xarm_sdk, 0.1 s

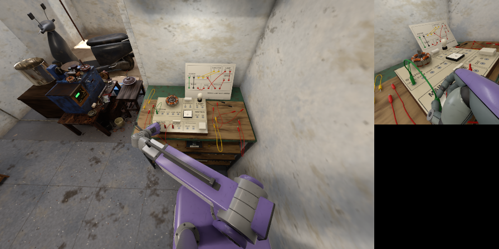R 538 440 932, 64 37 -67, 50 -87 0, 0, tips 19 36 105, 19 56 103, 7 33 78, -8 29 71, -16 30 61. Base. Head 2 55. Camera 28 176 1666, 58 2 -82, 4 -100 0
arm.set_servo_cartesian([537.6, 439.7, 931.9, -179.9, -48.0, 30.0])
arm.set_gripper_position(0)
arm.move_thumb(18.7, 36.3, 104.9)
arm.move_index(19.5, 55.7, 103.1)
arm.move_middle(6.5, 32.6, 77.8)
arm.move_ring(-8.3, 28.7, 70.7)
arm.move_little(-16.3, 29.9, 60.8)
base.move(0.0, 0.0, 0.0)
head.move(2.2, 54.6)

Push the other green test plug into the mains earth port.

arm.set_servo_cartesian([537.6, 439.5, 927.8, -180.0, -48.0, 30.0])
arm.move_thumb(19.6, 53.8, 93.4)
arm.move_index(22.3, 41.3, 92.5)
arm.move_middle(6.5, 31.6, 73.8)
arm.move_ring(-8.3, 27.7, 66.7)
arm.move_little(-15.5, 30.0, 59.8)
